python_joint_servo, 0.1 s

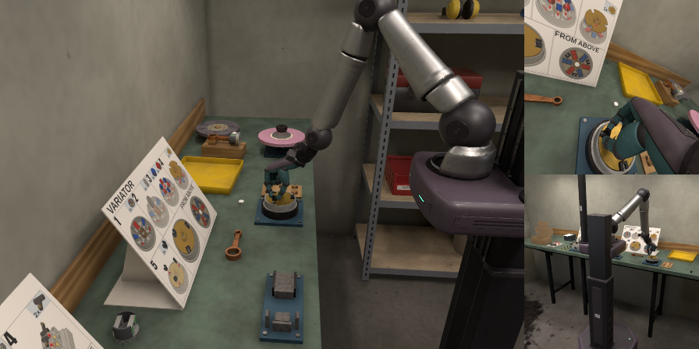R joints 40 50 13 115 1 -21 -6, 501 -195 87, 7 10 -99, 88 -48 2, 5, tips 15 32 124, 16 59 126, 7 45 63, -10 42 56, -22 42 51. Torso joints 839. Base. Camera 443 925 709, 8 -89 -44, -100 -9 0
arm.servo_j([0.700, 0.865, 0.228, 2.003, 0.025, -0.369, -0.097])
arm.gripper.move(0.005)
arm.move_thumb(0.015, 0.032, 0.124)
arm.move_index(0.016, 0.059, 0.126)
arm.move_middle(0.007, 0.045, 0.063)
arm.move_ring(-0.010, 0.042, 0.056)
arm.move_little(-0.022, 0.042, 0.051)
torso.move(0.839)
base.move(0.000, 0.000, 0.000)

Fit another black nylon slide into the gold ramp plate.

arm.servo_j([0.691, 0.875, 0.222, 2.004, 0.031, -0.394, -0.098])
arm.gripper.move(0.000)
arm.move_thumb(0.016, 0.043, 0.120)
arm.move_index(0.018, 0.048, 0.121)
arm.move_ring(-0.010, 0.042, 0.057)
arm.move_little(-0.021, 0.041, 0.052)
